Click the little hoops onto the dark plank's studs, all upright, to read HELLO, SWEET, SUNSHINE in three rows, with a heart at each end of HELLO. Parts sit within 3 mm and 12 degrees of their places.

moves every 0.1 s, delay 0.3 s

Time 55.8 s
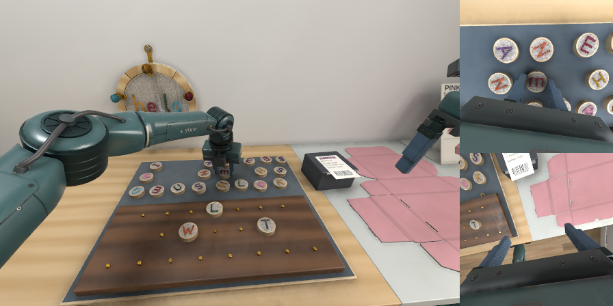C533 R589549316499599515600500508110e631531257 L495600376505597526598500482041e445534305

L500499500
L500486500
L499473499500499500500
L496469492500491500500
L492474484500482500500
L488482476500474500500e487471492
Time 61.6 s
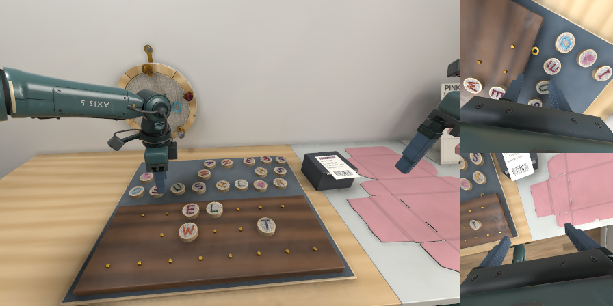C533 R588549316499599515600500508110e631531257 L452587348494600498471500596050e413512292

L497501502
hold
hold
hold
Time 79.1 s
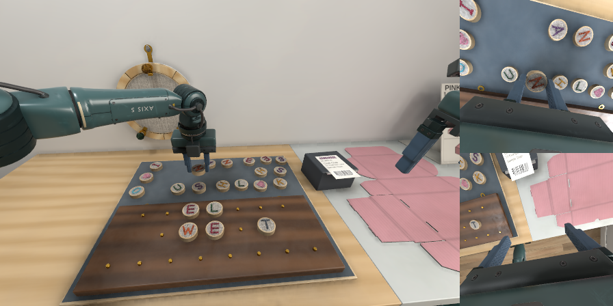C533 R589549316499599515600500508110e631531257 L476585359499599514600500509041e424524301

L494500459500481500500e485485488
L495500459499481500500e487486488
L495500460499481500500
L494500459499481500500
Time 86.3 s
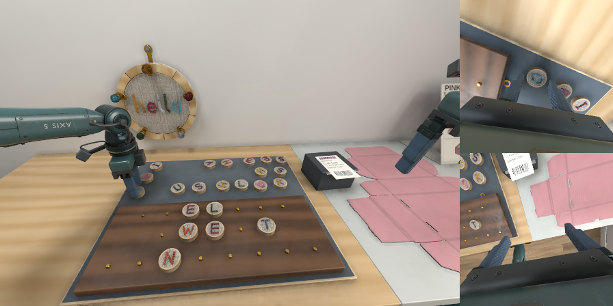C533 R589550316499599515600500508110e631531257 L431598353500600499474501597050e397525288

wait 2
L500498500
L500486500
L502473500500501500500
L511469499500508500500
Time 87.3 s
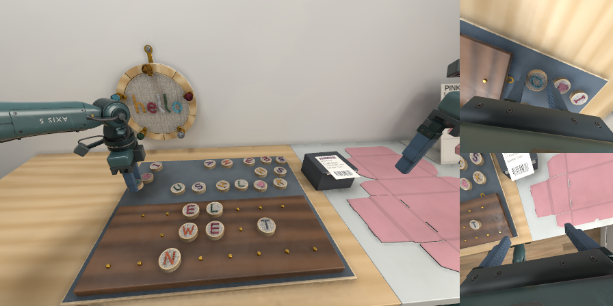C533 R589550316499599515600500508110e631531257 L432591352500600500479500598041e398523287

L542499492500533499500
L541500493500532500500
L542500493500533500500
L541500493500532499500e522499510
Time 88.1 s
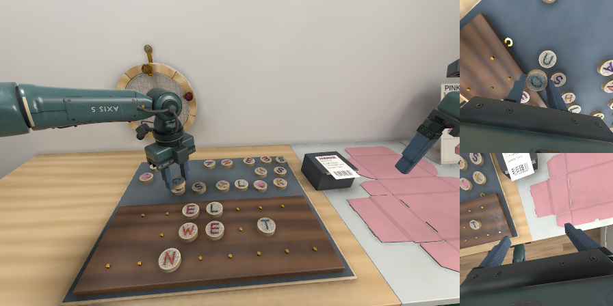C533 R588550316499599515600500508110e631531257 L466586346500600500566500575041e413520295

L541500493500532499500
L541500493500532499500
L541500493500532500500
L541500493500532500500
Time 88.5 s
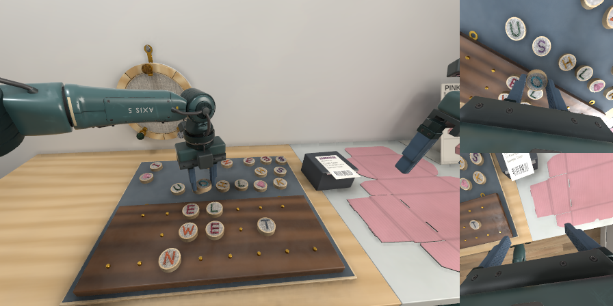C533 R588549316499599515600500508110e631531257 L485586343500600500594500534041e424522300

L541500493500533499500e534504503
L541500492500533499500e535503501
L540500493500531500500
L532500494500525500500
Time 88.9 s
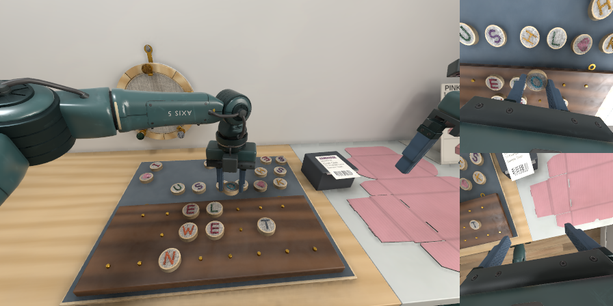C533 R588549316499599515600500508110e631531257 L503586340500600500599500485041e438525303

L523500496501519499500
L511500498501510499500
L504500499
hold
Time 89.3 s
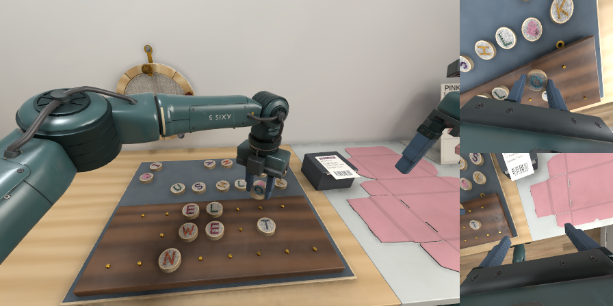C533 R588550316499599515600500508110e631531257 L520586337500600499582500443041e453527303

hold
hold
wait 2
L494510495
L490519491500499500500
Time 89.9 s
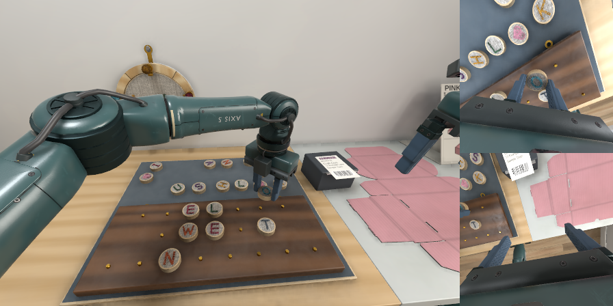C533 R588550316499599515600500508110e631531257 L523586337501600500577500436041e455527303

L492519494
L497515498
L500512499
L500509500
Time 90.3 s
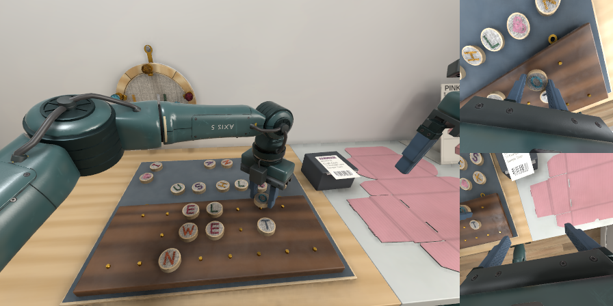C533 R589550316499599515600500508110e631531257 L520591334501600500577500437041e452529303

L500509500
L500511500
L500512500
L500509500499500501500
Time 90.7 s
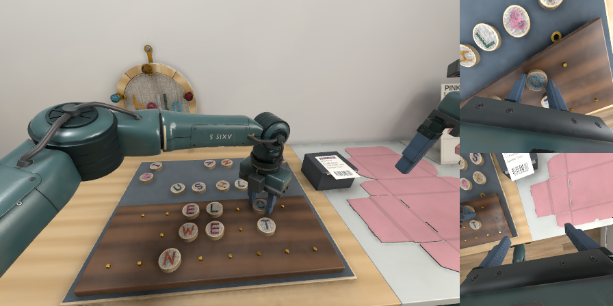C533 R589550316499599515600500508110e631531257 L520595334501600500577500437041e451531304

L500502500
L500497500
L500496500
hold
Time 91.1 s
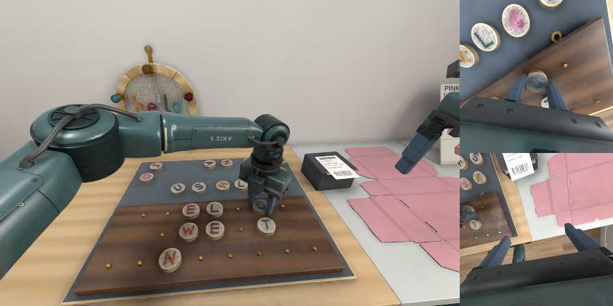C533 R589550316499599515600500508110e631531257 L520596334500600500577500437041e451532304

hold
hold
L500496500500500500510
L500496500500500500509
L500496500
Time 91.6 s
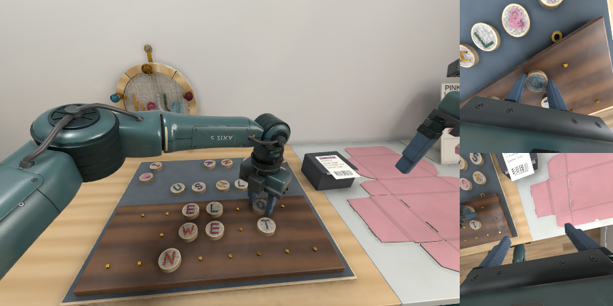C533 R588549316499599515600500508110e631531257 L520596334500600500577500437041e452532304

hold
L500499500
L500486500
L501474502501500499500
L503478514504499497500
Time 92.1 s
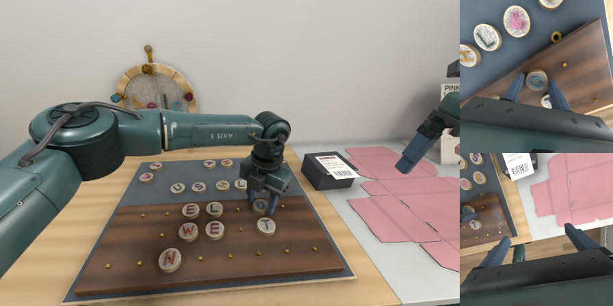C533 R588550316499599515600500508110e631531257 L520595334500600500577500437050e452531304

L505490529508497494500
L508499543510497492500
L509504550511497491500
L508507544511497491500
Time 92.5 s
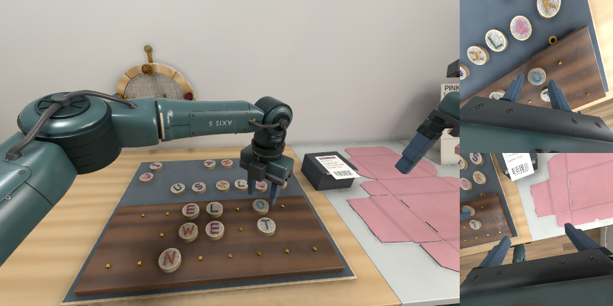C533 R589550316499599515600500508110e631531257 L520587337502600503578500437050e451528303

L506508533511497492500
L503505517
L501502506
L500500501501500500500
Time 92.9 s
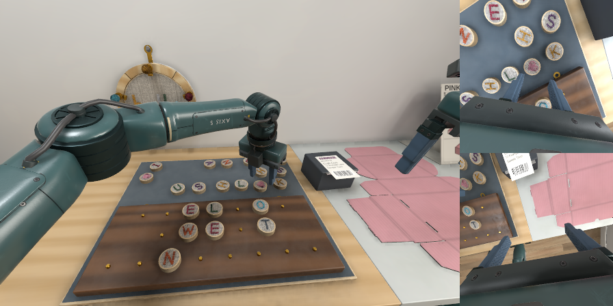C533 R588550316499599515600500508110e631531257 L524588356514597518581499441050e454532304

hold
hold
hold
hold
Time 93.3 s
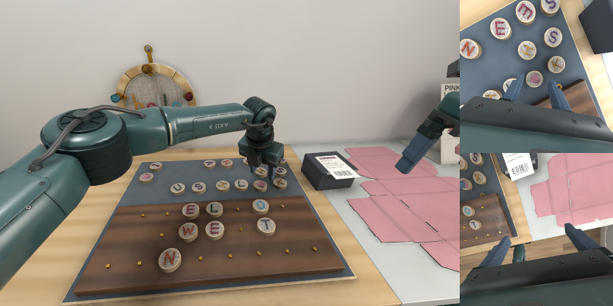C533 R588550316499599515600500508110e631531257 L524589361517595524582500442050e453533304

L499514499
L498526498e497507501
L498527498e499509502
L499519500500500500481
L500510500
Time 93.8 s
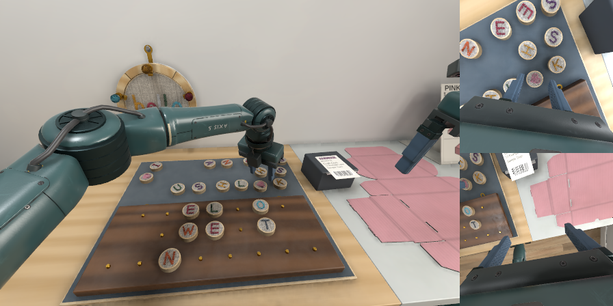C533 R588550316499599515600500508110e631531257 L524591361517595525582500442050e453534304

hold
hold
L500500500
hold
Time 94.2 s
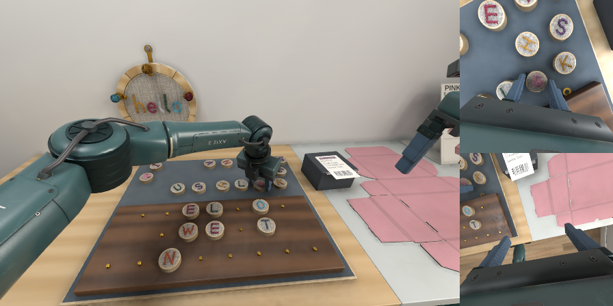C533 R589550316499599515600500508110e631531257 L524600360517595524582500442042e453537305

L500498500
L500486500
L498473499500499500500
L487470495500493500500
L474474491500486500500
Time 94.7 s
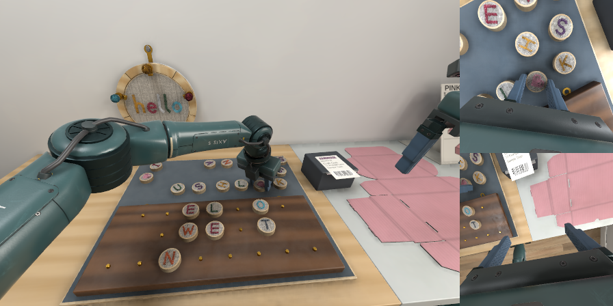C533 R588550316499599515600500508110e631531257 L524599360517595524582500442040e453537305

L461482487500479500500
L453489483500474500500
L450495481499472500500
L449499480499472500500
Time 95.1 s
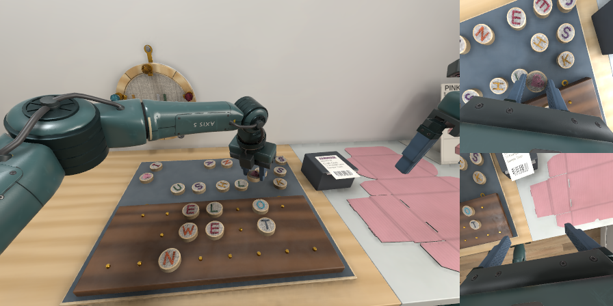C533 R588550316499599515600500508110e631531257 L516587357514595527589500455040e446529304

L449501480499472501500e466483487
L449501480500472501500e469484486
L449500480500471501500e468487485
L450500480499471500500e469490484
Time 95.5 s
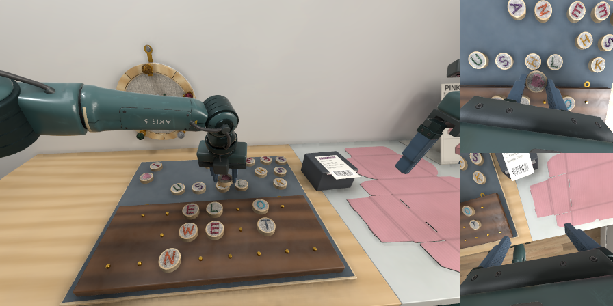C533 R589550316499599515600500508110e631531257 L494585349502595530600499495040e428520300

L449500479499471500500
L450500479499472501500
L450500480500472501500
L451500480500473501500
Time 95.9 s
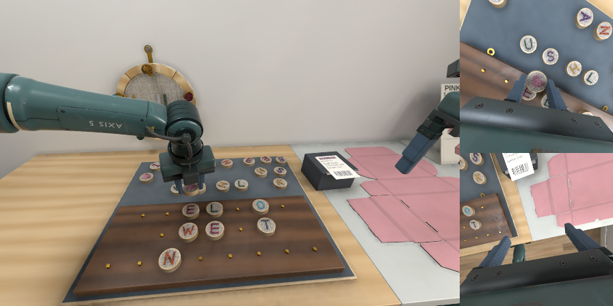C533 R589550316499599515600500508110e631531257 L472585340489595528592499538040e414514293

L461500483499478500500
L473500488499484500500e484498486
L486501494500491501500
L496500498
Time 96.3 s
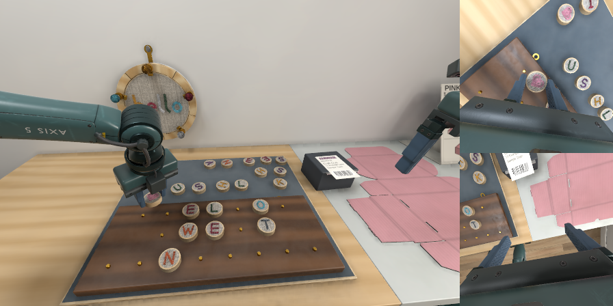C533 R589550316499599515600500508110e631531257 L450585331479595521570500572040e400513284

hold
hold
hold
hold
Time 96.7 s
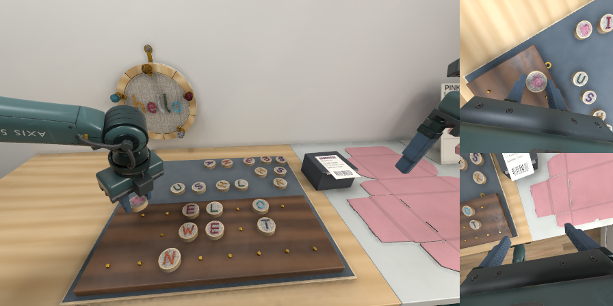C533 R588549316499599515600500508110e631531257 L445585328476595518561500579040e396512281

hold
L500510501
L500520501
L500520500
L500515499
L500510500
L500509500
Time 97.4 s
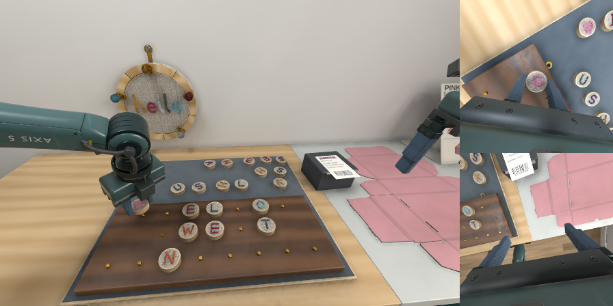C533 R588549316499599515600500508110e631531257 L445589328476595518561500579040e397514282

L500510500
L500511500
L500511500
L500509500
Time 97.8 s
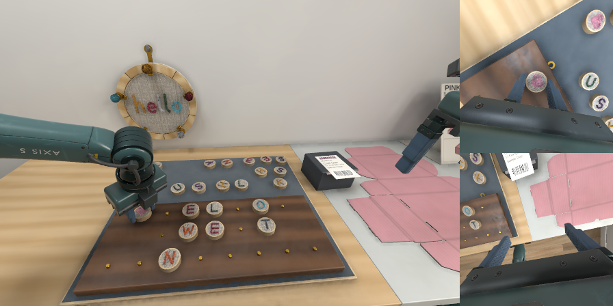C533 R588549316499599515600500508110e631531257 L445595328476595518561500579040e397517284

L500502500
L500497500
L500496500
hold
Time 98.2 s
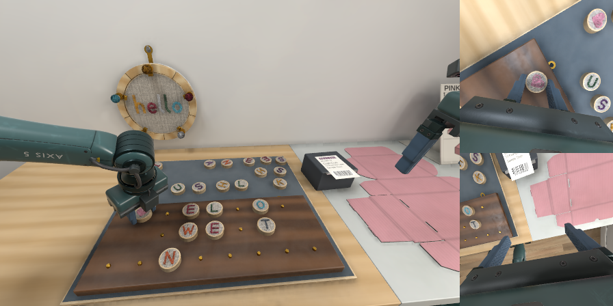C533 R588550316499599515600500508110e631531257 L445596329475595519561500579041e397517285

hold
hold
L500496500500500500510
L500496500500500500509
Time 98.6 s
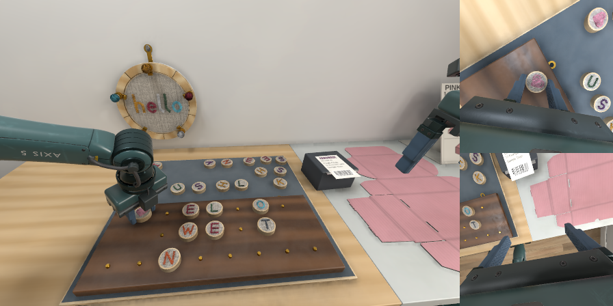C533 R589549316499599515600500508110e631531257 L445595328476595518561500579041e397517284

L500497500
hold
L500499500
L500487500e500491496
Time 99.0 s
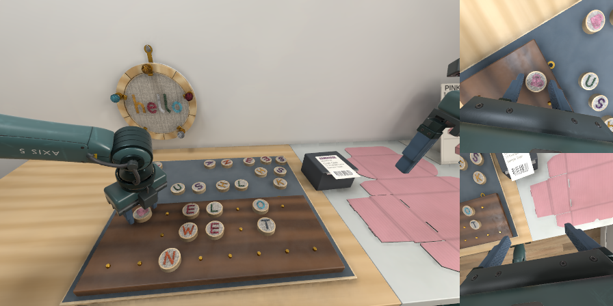C533 R588549316499599515600500508110e631531257 L445594328476595518561500579050e396517284

L500475502500501500500
L497480511498504498500
L492491523496507495500
L488498535495510494500
L485500542494511494500
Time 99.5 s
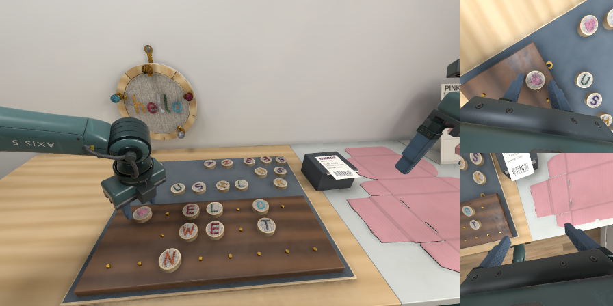C533 R588550316499599515600500508110e631531257 L445589329476595518562500579050e396514282

L484501545494511494500
L484502546494511494500
L485504545494511495500
L485507544493511495500
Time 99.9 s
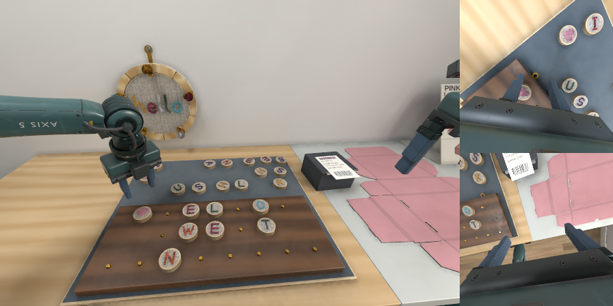C533 R589550316499599515600500508110e631531257 L440586343487598514572500570050e395518283

L488509536494511496500
L491509525495509497500
L496505513497505498500
L499501504
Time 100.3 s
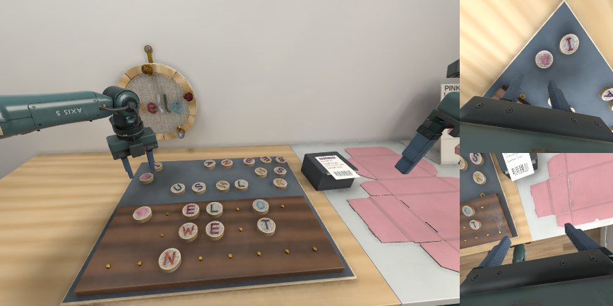C533 R588550316499599515600500508110e631531257 L433588362497600505582500557050e403527292

hold
hold
hold
hold
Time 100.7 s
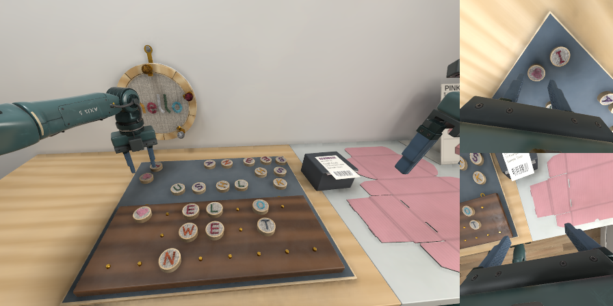C533 R588550316499599515600500508110e631531257 L431590369501600499587500550050e410532297

hold
L500513500
L500526500
L500527500
L500520500
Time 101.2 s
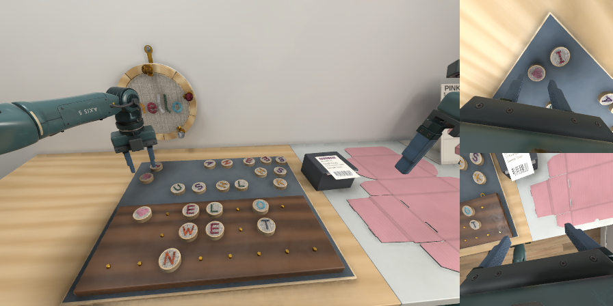C533 R588550316499599515600500508110e631531257 L431590369500600500587500550050e410531297

L500511499
hold
hold
L500499500500500500481
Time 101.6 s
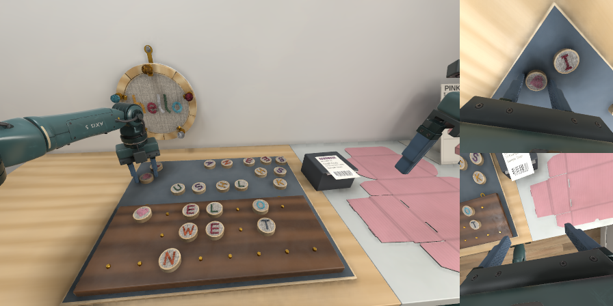C533 R588550316499599515600500508110e631531257 L431601369500600500587500550050e410536298

hold
hold
hold
hold
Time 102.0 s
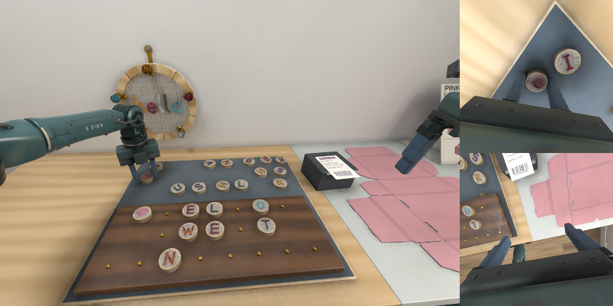C533 R588550316499599515600500508110e631531257 L431601369500600500587500550042e409537298

hold
L500498501
L500486501e502489498
L503473499e502483498
L514469495500497500500
L526474491500493500500
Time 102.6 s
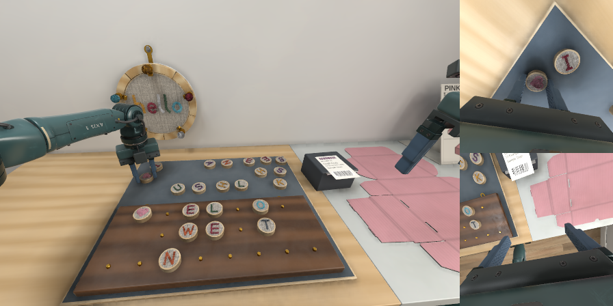C533 R589550316499599515600500508110e631531257 L431600369500600500587500550041e410536298

L538483488500491501500
L547489485500490501500
L550495483500489500500
L550498483500489499500
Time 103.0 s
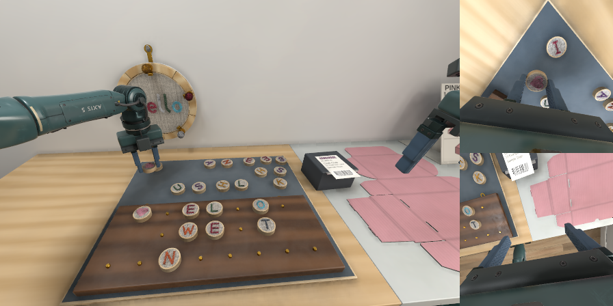C533 R588549316499599515600500508110e631531257 L439587367500600500583500556041e411529297

L550500484500489499500
L550500484500490500500e523492505
L551500483500489500500e527492506
L550500483500489500500e528494505
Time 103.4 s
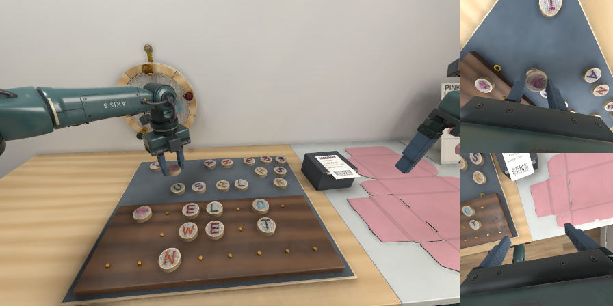C533 R589549316499599515600500508110e631531257 L461586359500600500573500569041e416524298

L550500484500490500500e529496504
L550500484500489500500e532497504
L550500483500489499500e534497503
L549499484500490499500
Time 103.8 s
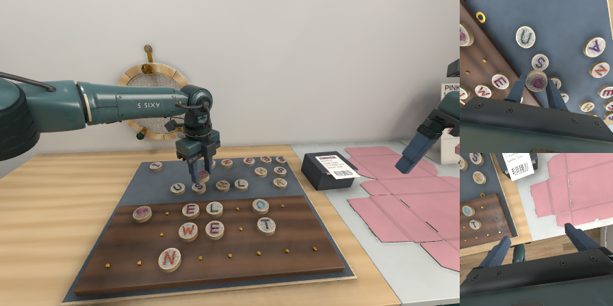C533 R589549316499599515600500508110e631531257 L483586352500600500561500579041e427522300

L550499484500489500500
L550500484500489500500
L551500483500490500500
L548500484500490500500
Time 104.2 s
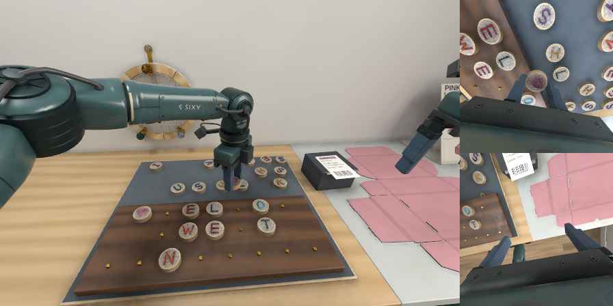C533 R589550316499599515600500508110e631531257 L505586345500600500547500588041e442520302

L540500486501490500500
L528500491501492499500
L514500496500495499500
L504500499
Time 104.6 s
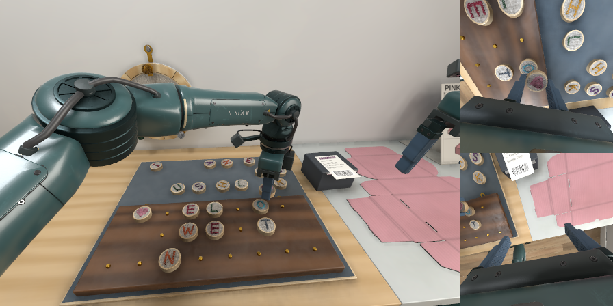C533 R588550316499599515600500508110e631531257 L527586338499600499532501595041e461522300

hold
hold
hold
hold
hold
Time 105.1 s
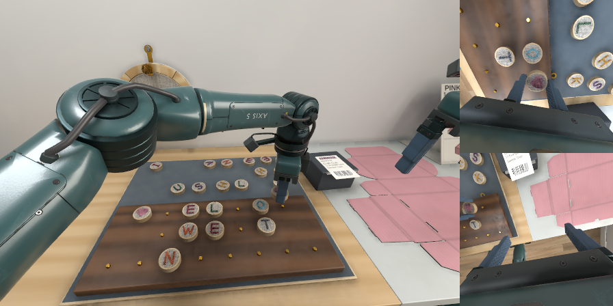C533 R588549316499599515600500508110e631531257 L532586336500600500526500597041e467523298

hold
L506511499
L512520499
L510521499
L503515500
L500511499
L500509500
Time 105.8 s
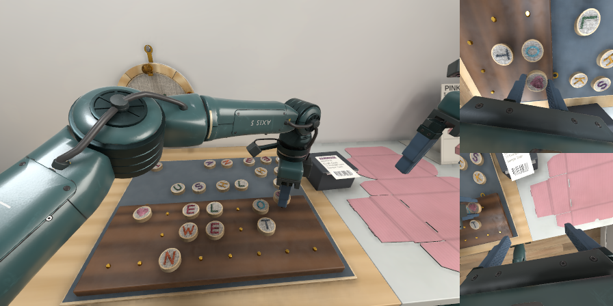C533 R589550316499599515600500508110e631531257 L535590336500600499526501597041e470526298

L500510500
L500511500
hold
hold
